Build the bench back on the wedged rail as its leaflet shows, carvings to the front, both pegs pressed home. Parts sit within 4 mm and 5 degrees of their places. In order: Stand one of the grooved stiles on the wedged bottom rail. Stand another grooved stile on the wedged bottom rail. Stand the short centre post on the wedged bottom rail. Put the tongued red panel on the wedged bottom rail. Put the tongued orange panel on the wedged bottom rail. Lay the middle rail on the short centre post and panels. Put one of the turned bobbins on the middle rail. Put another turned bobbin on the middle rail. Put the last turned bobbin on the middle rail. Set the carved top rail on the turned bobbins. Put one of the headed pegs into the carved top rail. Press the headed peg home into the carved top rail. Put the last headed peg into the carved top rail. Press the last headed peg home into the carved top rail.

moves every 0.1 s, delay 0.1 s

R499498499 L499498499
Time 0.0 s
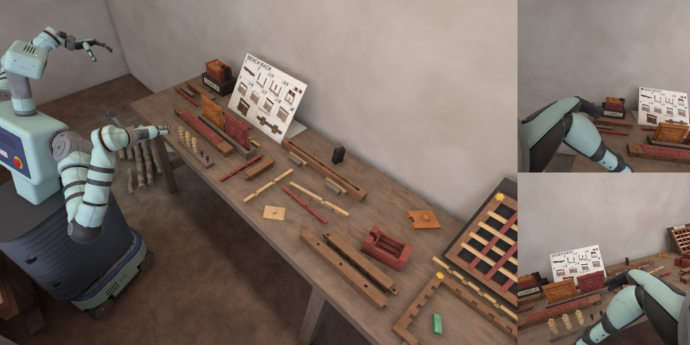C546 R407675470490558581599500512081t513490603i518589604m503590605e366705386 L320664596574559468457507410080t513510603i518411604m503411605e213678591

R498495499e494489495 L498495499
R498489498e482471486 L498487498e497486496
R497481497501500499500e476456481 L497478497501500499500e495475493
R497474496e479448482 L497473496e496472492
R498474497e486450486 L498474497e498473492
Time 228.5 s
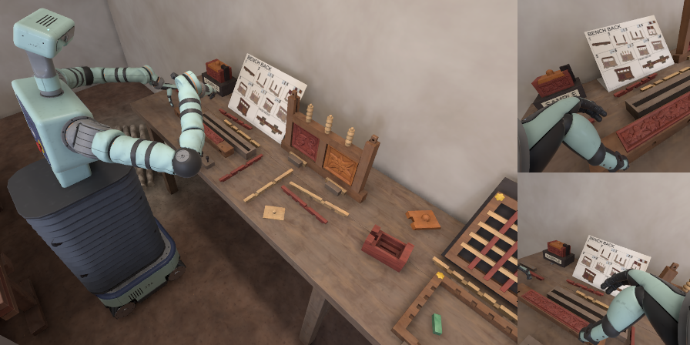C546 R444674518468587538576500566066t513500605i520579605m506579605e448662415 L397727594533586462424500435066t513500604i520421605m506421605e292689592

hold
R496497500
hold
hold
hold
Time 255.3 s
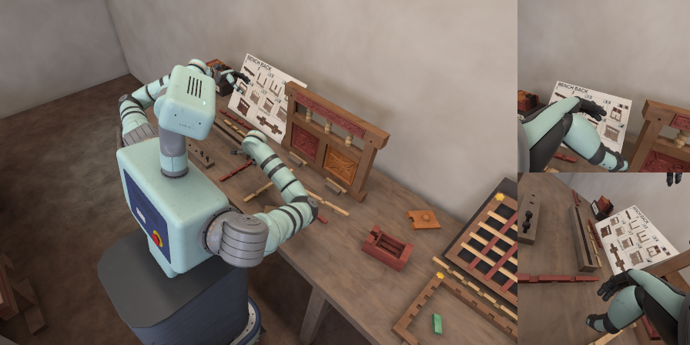C546 R497721480500600500515500599032t513517604i520562605m506562605e533695397 L485665529579558480476500403069t512502605i520420606m505419605e377671502

B484541500
B480549500
R499499500 B478554500
B477557500
B477558500
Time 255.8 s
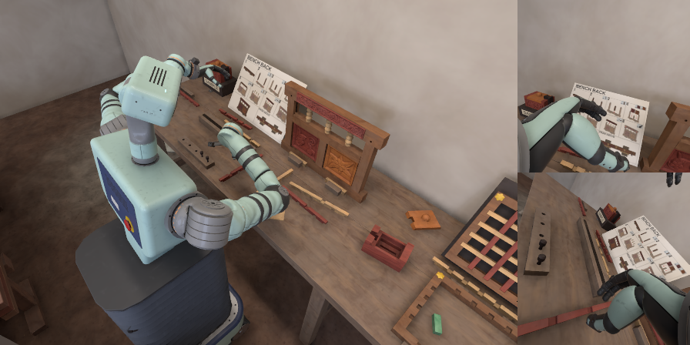C546 R473721492500600500515500599032t513517604i520562605m506562605e510695409 L461666541579557480476500403069t512502605i520420606m505419605e354671513

B478557500
B479553500
B481546500
B485538500
B489528500
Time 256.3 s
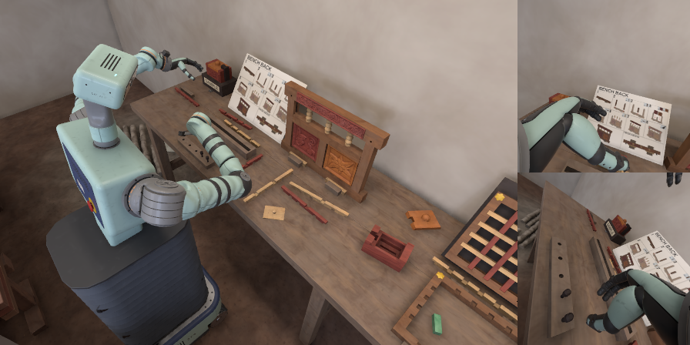C546 R444721507500600499515501599032t513517604i520562605m506562605e482695423 L432666556580557480476500403069t512502605i520420606m505419605e325671528

B493517500
hold
hold
hold
hold
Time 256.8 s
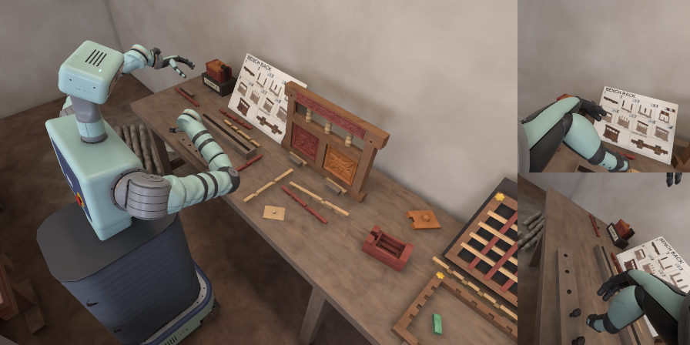C546 R436721510500600500515500599032t513517604i520562605m506562605e474695427 L425666560579557480476500403069t512502605i520420606m505419605e318671533

hold
hold
hold
hold
hold
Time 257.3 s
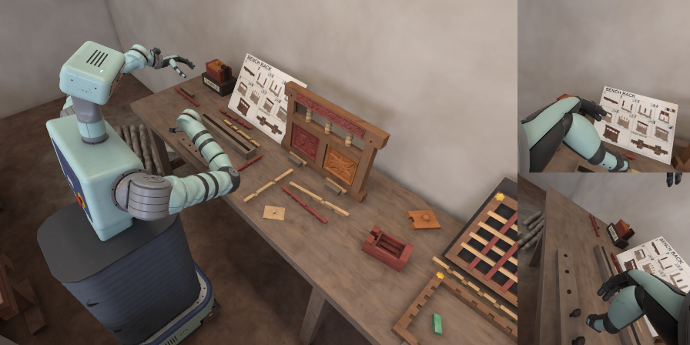C546 R436721510500600500515500599032t513517604i520562605m506562605e474695427 L424666560580557480476500403069t512502605i520420606m505419605e317671532

hold
R499502499
R498506499t500502500i500497500m500498500
R498513499t500504500i500498500m500499500
R498520499t501512498i500495499m500495499
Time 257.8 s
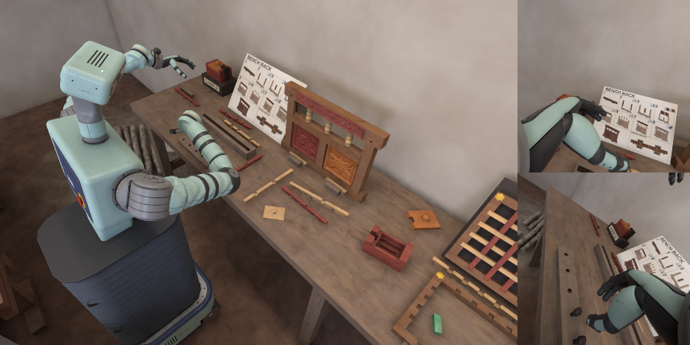C546 R436723510500600500515500599031t513517604i520561605m506562605e473695427 L425666560579557480476500403069t512502605i520420606m505419605e317671532

R498522499t500502500i500499500m500499500
R498521499t500498500m500499500
R499516500
R499512499
R500507498
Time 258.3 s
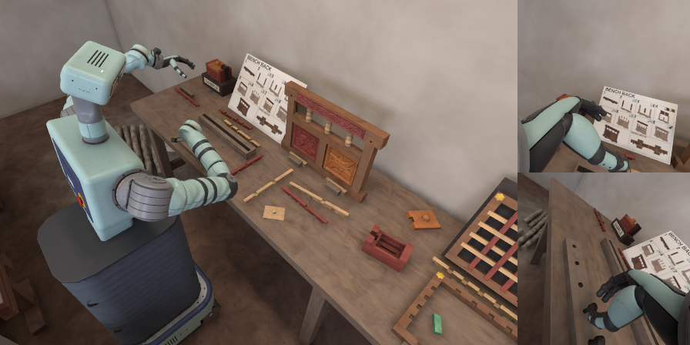C546 R435734511500600500515500599025t513521604i520559605m506559605e471700425 L425666560579557480476500403069t512502605i520420606m505419605e317671532

R500503499
hold
hold
hold
Rt500504500i500495500m500496500
hold
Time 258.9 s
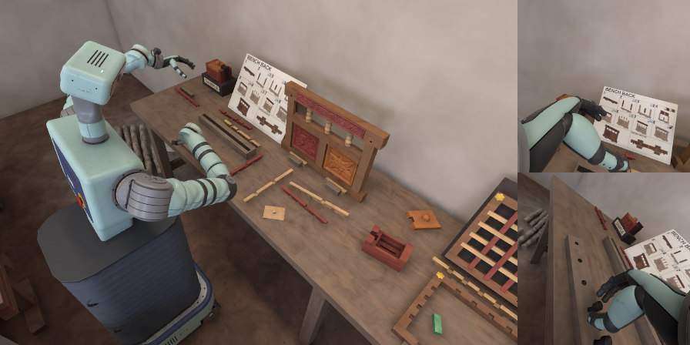C546 R435737511500600500515500599026t513520604i520559605m506559605e470701424 L425666560579557480476500403069t512502605i520420606m505419605e317671532

Ri500495500m500496500
Rt500504500i500495500m500496500
Ri500495500m500496500
Rt500503500i500495500m500496500
Rt500503500i500495500m500496500
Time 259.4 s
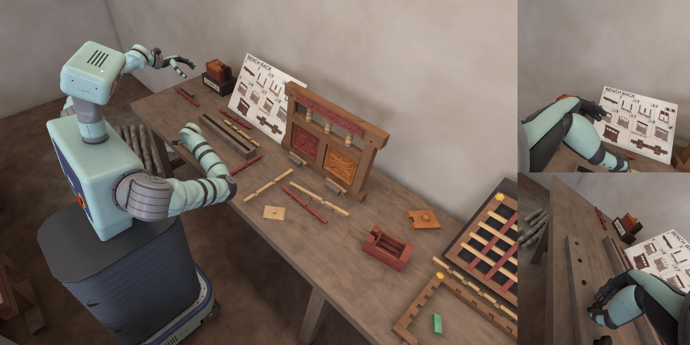C546 R435737511500600500515500599013t513526604i520550605m506552605e470701424 L425666560579557480476500403069t512502605i520420606m505419605e317671532

Rt500503500i500495500m500496500
Rt500502500i500494500m500496500
Ri500499500m499500500
Rt500506498i499498498m500499499
Rt501509497i499498498m500498498
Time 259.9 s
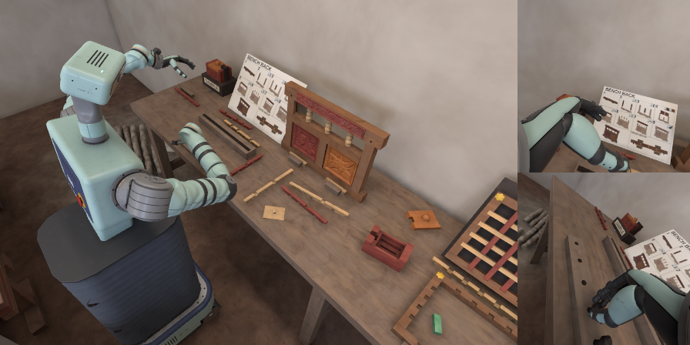C546 R435737511500600500515500599008t513527605i520546606m505549605e470701424 L425666560579557480476500403069t512502605i520420606m505419605e317671532

Rm500497498
R500498498i499496499m500495498
R500495498
R500490499
R500483499
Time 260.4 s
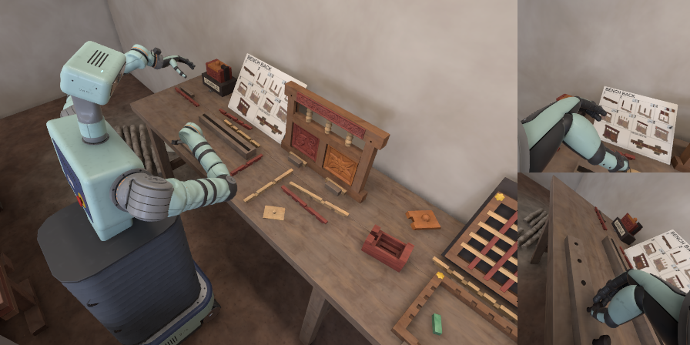C546 R435736511500600500515500599006t513529604i520545605m506549605e471701424 L425666560579557480476500403069t512502605i520420606m505419605e317671532

R500475499
R500470498
R500466498
R500469499
R500478499
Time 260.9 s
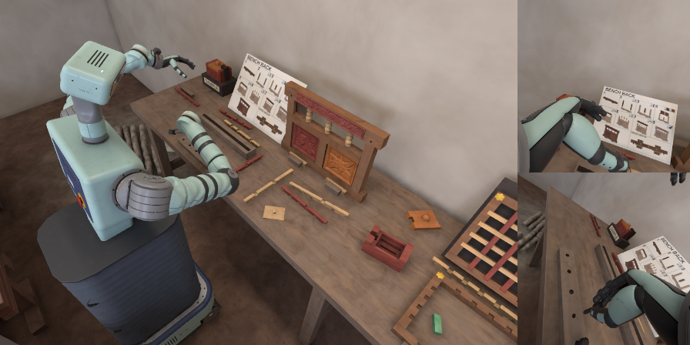C546 R435721511500600500515500599006t513529604i520545605m506549605e472696427 L425666560579557480476500403069t512502605i520420606m505419605e317671532

R499487498
hold
R500498499
hold
hold
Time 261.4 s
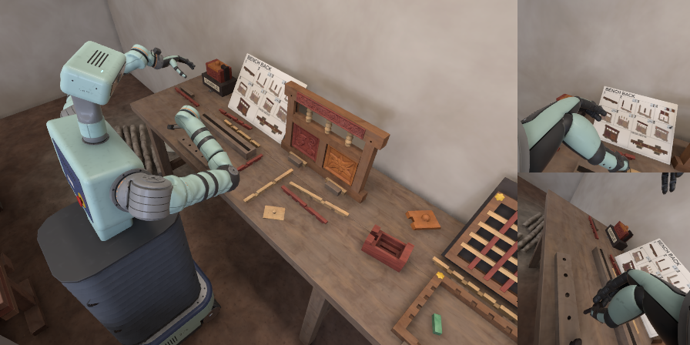C546 R435717511500600500515500599006t513529604i520545605m506549605e473694429 L425666560579557480476500403069t512502605i520420606m505419605e317671532

R506495498503500498500
R513491498506501495500
R524485497510501490500
R535480496514502485500e520495484
R540477496517502483500e523494480
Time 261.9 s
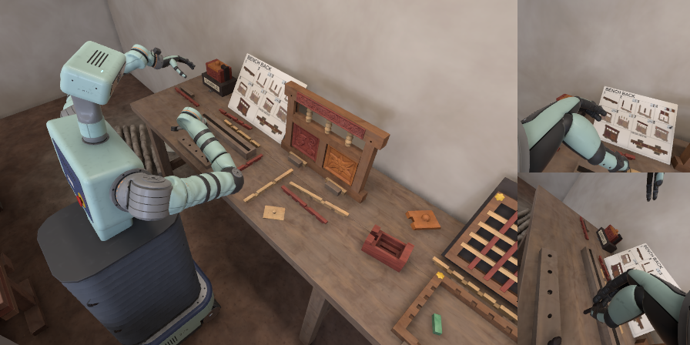C546 R444713511511599512516487598006t513529604i520545605m506549605e477693426 L425666560579557480476500403069t512502605i520420606m505419605e317671532

R542477497518502483500e522495477
R543477497518502482500e520496476
R543477496518502482500e519495475
R543477496518502482500e517495475
R544477497519503482500t499507498e515495476
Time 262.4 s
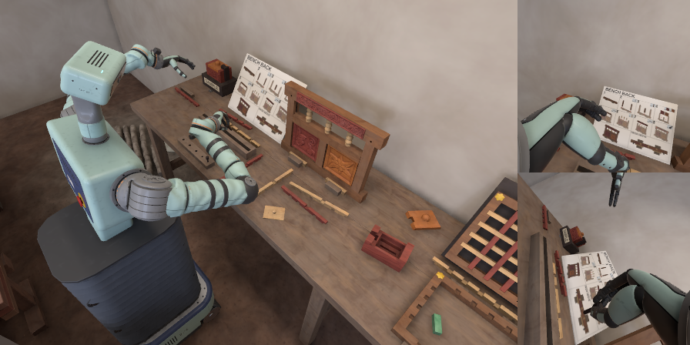C546 R469700511542580542509450586006t513529604i520545605m506549605e489690413 L425666560579557480476500403069t512502605i520420606m505419605e317671532

R542479498518503482500e513495478
R541480498517502483500
R538481498516502485500
R535483498515502486500
R534484498514502486500
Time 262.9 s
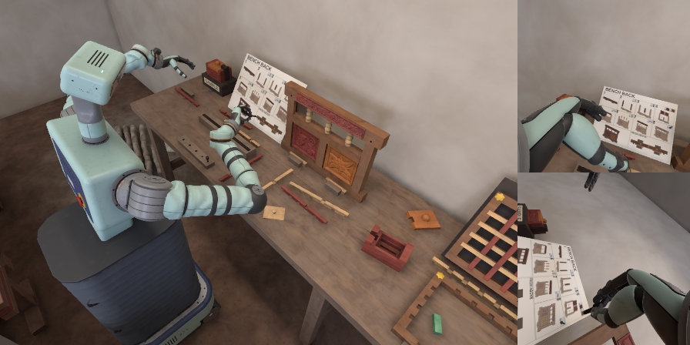C546 R492688511564547561493425565006t512528604i520545605m506549605e495688402 L425666560579557480476500403069t512502605i520420606m505419605e317671532

R533484498514501487500e503500493
R533485498514501487500e502499496
R532485498513502487500
R530486499512502488500
R528487501511501489500t501507498i500498499m499495498
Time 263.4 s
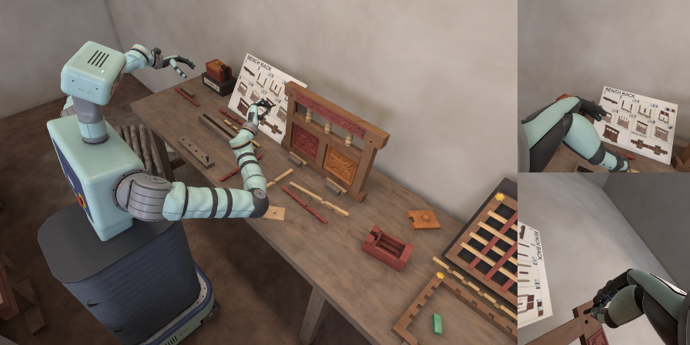C546 R510678512574513566474415545006t512528604i520545605m506549605e497688398 L425666560579557480476500403069t512502605i520420606m505419605e317671532

R524490503508501492500
R519494505504501496500
R511496505502500498500
R505497503
R502498500
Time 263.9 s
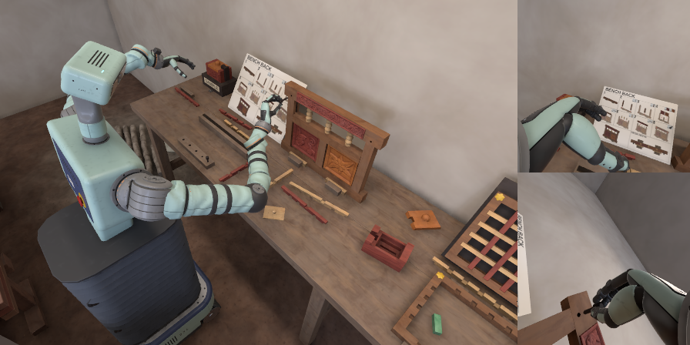C546 R520675515575499567466413536006t513529604i520545605m505549605e496687402 L425666560579557480476500403069t512502605i520420606m505419605e317671532

hold
R500499498
hold
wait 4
R499497498
hold
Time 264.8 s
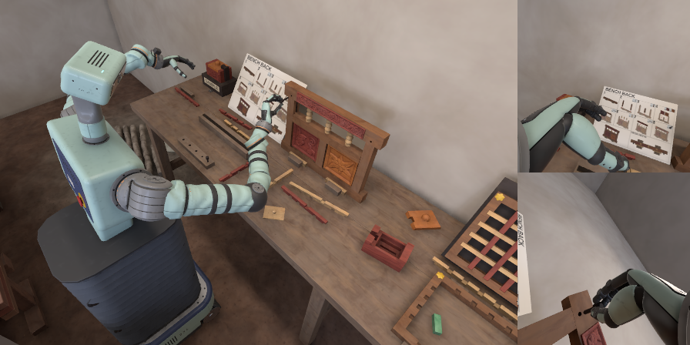C546 R521675515575499567466413537006t513529604i520545605m505549605e496687403 L425666560579557480476500403069t512502605i520420606m505419605e317671532

hold
hold
R500499499t502511497i499496499m500493497
R501498500t502512496m500492496
R502498501
R503498502500501500500i498495498
